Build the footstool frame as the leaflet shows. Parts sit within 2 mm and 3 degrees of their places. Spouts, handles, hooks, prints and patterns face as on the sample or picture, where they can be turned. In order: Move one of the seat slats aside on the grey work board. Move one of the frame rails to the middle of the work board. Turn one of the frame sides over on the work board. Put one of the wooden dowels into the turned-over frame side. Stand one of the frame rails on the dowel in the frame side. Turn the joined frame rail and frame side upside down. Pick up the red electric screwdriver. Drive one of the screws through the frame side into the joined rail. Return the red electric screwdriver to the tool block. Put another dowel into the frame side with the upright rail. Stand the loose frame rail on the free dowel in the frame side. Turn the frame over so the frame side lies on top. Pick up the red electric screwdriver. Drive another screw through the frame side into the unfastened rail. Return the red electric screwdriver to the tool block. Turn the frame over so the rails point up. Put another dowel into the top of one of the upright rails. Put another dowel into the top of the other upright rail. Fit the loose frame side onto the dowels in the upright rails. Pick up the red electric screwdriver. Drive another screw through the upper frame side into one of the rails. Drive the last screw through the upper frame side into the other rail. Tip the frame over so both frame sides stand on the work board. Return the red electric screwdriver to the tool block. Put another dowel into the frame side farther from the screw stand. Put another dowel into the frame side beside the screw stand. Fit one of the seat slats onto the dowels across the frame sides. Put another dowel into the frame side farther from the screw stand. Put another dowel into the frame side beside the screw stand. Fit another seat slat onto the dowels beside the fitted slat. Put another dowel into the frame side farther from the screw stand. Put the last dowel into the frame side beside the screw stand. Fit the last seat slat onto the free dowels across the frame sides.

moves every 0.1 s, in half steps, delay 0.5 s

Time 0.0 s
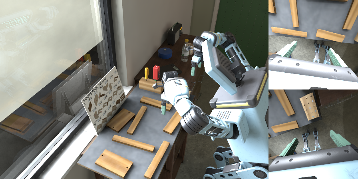C539 R597740595499600500554500584110e656706640 L541747510500600500555500584110e559697434

hold
R500494500e491510505 L500494500e504490500
R501482498e478520510 L501482498e515470500
R501466498502500501500e470518509 L502464501e522448501
R503452499e470506504 L502452501501500503500e523438501
R503442499501500503500e472496499 L503442499e525434502
R500446500e480488496 L501444498e521440502
R500454500e490476493 L500452500e516446503
R500460500e499468493 L500460500e513450501
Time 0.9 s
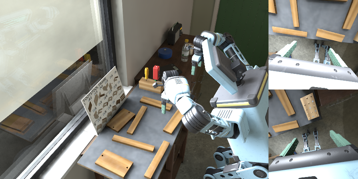C539 R597737595499600500554500584110e654708641 L541744510500600500555500584110e560694435

R500464500e505464493 L500464500500500500500e511450500
R500460500e508458492 L500460500e513446501
R500460500e508458491 L500460500e514446504
R498466499e508462491 L500466500e512448507
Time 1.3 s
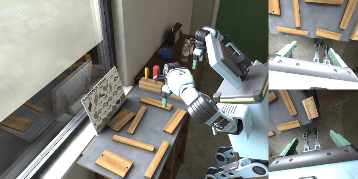C539 R598725594498600501554501584110e649708641 L541732510499600501555500584110e565681435

R497482501499500497500e509470493 L497482501499500497500e507454509
R497498503e506486496 L495498502499500497500e500474509
R497506503
hold
